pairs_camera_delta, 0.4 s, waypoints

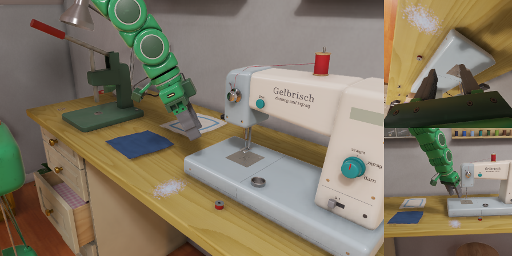R 6 3 738, 45 84 30, 5 -36 93, 49. Camera 1217, 0 -93 -38

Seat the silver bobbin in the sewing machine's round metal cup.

position x=+22 y=+56 z=-42 rotation rx=+0.1 ry=-23.9 rz=-7.8 grip=-3
